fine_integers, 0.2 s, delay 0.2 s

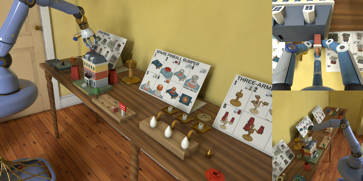R 659 59 260, 36 0 -93, 47 87 18, 13, tips 0 -15 146, 14 7 146, -11 6 146. Base. Camera -68 -1307 701, 57 69 -44, 79 -62 4
65901,5941,26014,7212,26883,1340,1256,0,-1467,14632,1352,745,14634,-1108,630,14623,0,0,0

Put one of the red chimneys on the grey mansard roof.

65933,5982,25506,7212,26876,1339,1625,0,-1716,14633,1570,804,14657,-1311,727,14629,0,3,0
